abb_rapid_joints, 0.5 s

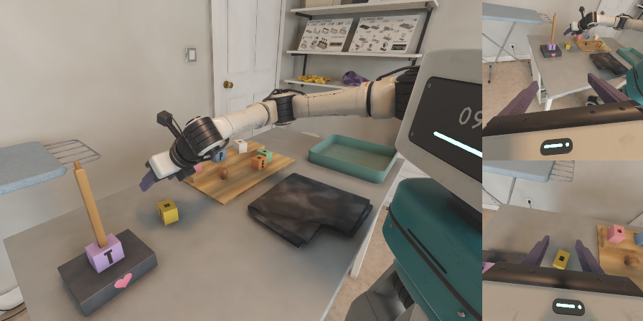R joints 73 36 -80 94 -151 94 93, 636 -285 924, 59 -45 -67, -61 -79 0, 68. L joints 7 61 22 102 -62 91 -30, 420 324 1052, 29 -82 -50, -80 -49 33, 128. Torso joints 346. Base. Camera 404 257 1254, 1 -90 -44, -100 -2 2
T_ROB_R: MoveAbsJ [73.3,36.0,-80.1,93.7,-151.4,93.5,92.6], vmax, fine, tool0;
T_ROB_R: g_MoveTo 68.2;
T_ROB_L: MoveAbsJ [6.8,61.0,22.4,101.8,-62.0,91.1,-30.4], vmax, fine, tool0;
T_ROB_L: g_MoveTo 128.0;
Set_torso [345.7];
Set_base [0.0,0.0,0.0];

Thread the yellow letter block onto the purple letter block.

T_ROB_R: MoveAbsJ [78.7,22.0,-98.7,86.1,-142.7,102.6,120.1], vmax, fine, tool0;
T_ROB_L: MoveAbsJ [6.7,60.9,22.5,101.8,-62.0,91.1,-30.5], vmax, fine, tool0;
Set_base [-0.1,0.0,0.0];
